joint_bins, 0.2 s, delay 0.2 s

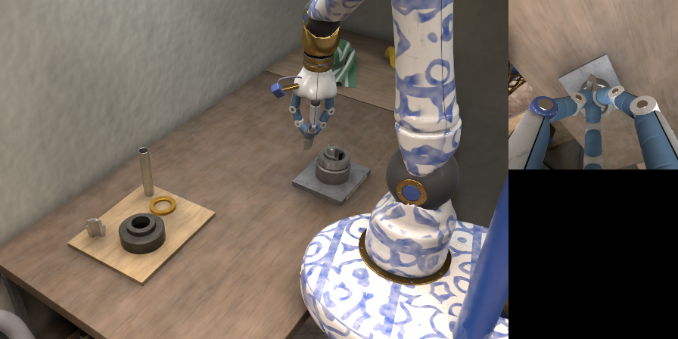R joints 11 7 -37 126 7 48 20, 300 -234 168, 2 1 -100, 31 -95 -1, 3, tips 0 -8 146, 10 6 147, -7 4 146. Torso joints 578. Base. Camera 68 760 817, 27 -75 -60, -94 -35 1

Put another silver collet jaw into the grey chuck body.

140 135 124 128 135 124 110 0 128 128 128 128 128 128 128 129 127 128 128 128 128
